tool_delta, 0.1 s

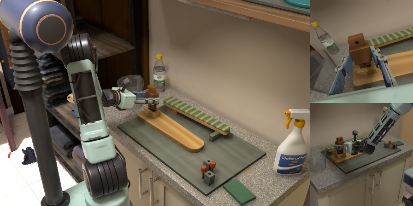R -26 738 1285, 73 34 59, 63 0 -78, 53. Base. Camera 865, 0 51 86, 100 1 0

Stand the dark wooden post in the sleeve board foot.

R493500502500500500490 B500500500
